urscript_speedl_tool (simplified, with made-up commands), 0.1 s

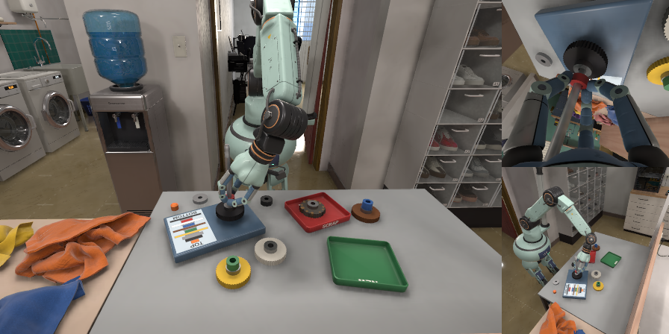R -56 380 552, -50 86 12, -21 1 -98, 16, tips 0 -30 152, 6 6 146, -8 7 146. Base. Camera 480, 0 46 89, 100 0 0

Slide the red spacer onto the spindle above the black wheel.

speedl(in_tool([0.024, 0.000, 0.037, 0.00, 0.00, 0.00]), a=5)
rq_move(252)
set_thumb([0.000, 0.000, 0.000])
set_index([0.000, 0.000, 0.000])
set_middle([0.000, 0.000, 0.000])
set_base([0.000, 0.000, 0.00])
